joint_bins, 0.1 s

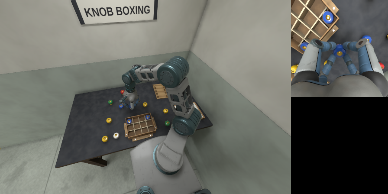R joints 50 -83 23 104 -10 53 45, 463 116 109, -7 9 -99, 100 -5 -7, 34, tips 0 -25 157, 26 0 157, 0 27 158, -27 0 158. Torso joints 573. Base. Camera 14 141 740, 61 -19 -77, -30 -95 0

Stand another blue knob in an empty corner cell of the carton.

130 120 121 140 122 123 138 30 128 128 128 128 128 128 128 128 128 128 128 128 128 128 128 128
